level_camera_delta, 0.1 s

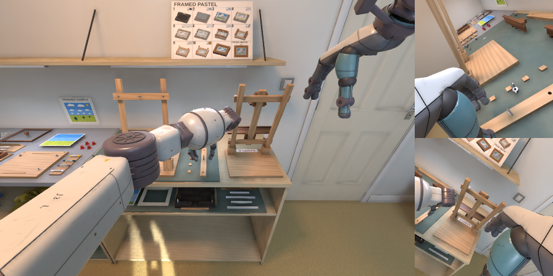R 307 133 422, 0 100 0, 0 0 100, 119, tips 21 -14 152, 30 130 154, 6 130 155. L -21 513 693, 0 100 0, 100 0 0, 51, tips 21 -22 153, 34 -93 155, 9 -93 154. Base. Head 0 30. Camera 1443, 0 50 87, 100 0 0

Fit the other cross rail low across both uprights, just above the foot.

R500500500m500500500 L502515499t500500500i500500500m500499500 B500500500
